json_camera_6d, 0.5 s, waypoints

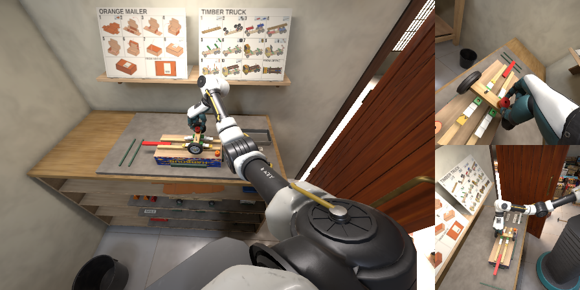R -98 -83 769, 0 69 72, -100 5 -5, 10, tips 13 29 124, 15 64 125, 7 45 63, -10 42 56, -22 42 51. Base. Head -33 46. Camera 689, 0 -69 -72
{"arm": {"position": [-0.098, -0.083, 0.769], "rotation": [0.073, 0.721, -0.690, -0.997, 0.054, -0.048], "gripper": 0.010, "thumb": [0.013, 0.029, 0.124], "index": [0.015, 0.064, 0.125], "middle": [0.007, 0.045, 0.063], "ring": [-0.010, 0.042, 0.056], "little": [-0.022, 0.042, 0.051]}, "base": [0.000, 0.000, 0.000], "head": [-0.567, 0.800]}

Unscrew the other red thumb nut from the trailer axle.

{"arm": {"position": [-0.098, -0.082, 0.768], "rotation": [0.180, 0.708, -0.683, -0.984, 0.131, -0.123], "gripper": 0.000, "thumb": [0.015, 0.034, 0.123], "index": [0.016, 0.058, 0.124], "middle": [0.007, 0.045, 0.063], "ring": [-0.010, 0.042, 0.056], "little": [-0.022, 0.042, 0.050]}, "base": [0.000, 0.000, 0.000], "head": [-0.556, 0.798]}
